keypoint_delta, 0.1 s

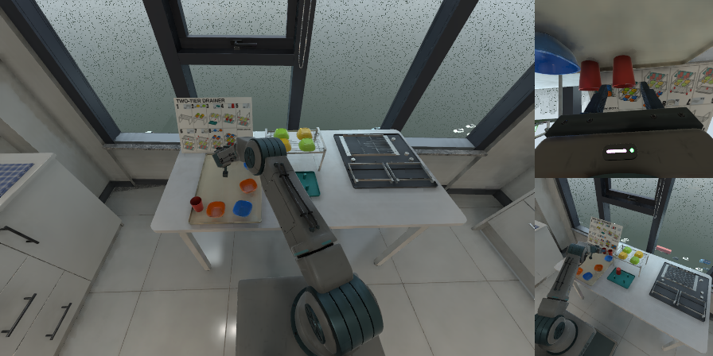R -195 712 805, -3 59 80, -100 0 -4, 60. Base. Camera 790, 0 75 66, 100 0 0

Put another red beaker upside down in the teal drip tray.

R500519515500499500500499500 B500500500
